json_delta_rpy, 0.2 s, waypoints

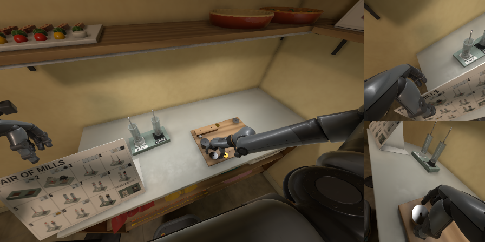R 402 -293 35, -12 10 -99, 75 66 -2, 36, tips 17 10 124, 27 81 125, 6 44 74, -13 40 66. L 434 356 337, -34 -9 -94, -90 -26 35, 59, tips 17 -9 124, 27 -85 125, 6 -85 125, -16 -85 121. Base. Head -16 47. Camera 127 -22 679, 66 -19 -73, -28 -96 0

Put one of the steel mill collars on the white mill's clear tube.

{"right": {"position": {"x": -0.8, "y": 0.2, "z": -3.1}, "rotation": {"roll": -0.1, "pitch": -0.3, "yaw": -0.2}, "grip": 0.33, "thumb": {"thumb_x": 0.0, "thumb_y": 3.0, "thumb_z": 0.0}, "index": {"index_x": 0.0, "index_y": -5.0, "index_z": 0.0}, "middle": {"middle_x": 0.0, "middle_y": 0.5, "middle_z": 0.7}, "ring": {"ring_x": 0.0, "ring_y": 0.0, "ring_z": 1.0}}, "left": {"position": {"x": -0.3, "y": 0.0, "z": 0.1}, "thumb": {"thumb_x": 0.1, "thumb_y": 0.2, "thumb_z": 0.0}, "index": {"index_x": 0.1, "index_y": -0.2, "index_z": 0.0}, "middle": {"middle_x": 0.0, "middle_y": -0.2, "middle_z": 0.0}, "ring": {"ring_x": -0.1, "ring_y": -0.2, "ring_z": 0.0}}, "base": {"forward": 0.1, "left": 0.0, "turn_left": 0.0}}
